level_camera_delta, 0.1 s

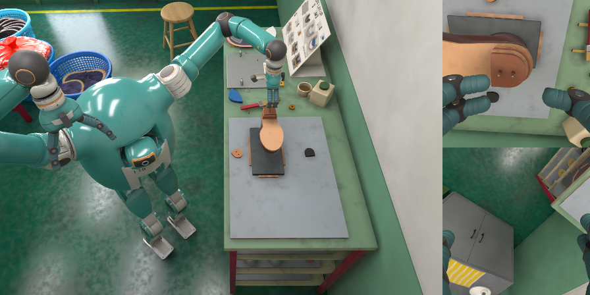R -360 652 471, 13 98 -14, 75 -1 66, 126, tips 0 -75 146, 12 74 147, -12 74 147. L 173 948 912, 1 100 -2, 0 2 100, 48, tips 0 33 130, 12 -32 131, -12 -32 131. Base. Camera 1225, -2 81 58, 100 2 0

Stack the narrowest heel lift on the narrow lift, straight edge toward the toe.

R500500500 L500500500500500500501t500500500i500500500m500499500 B500500541
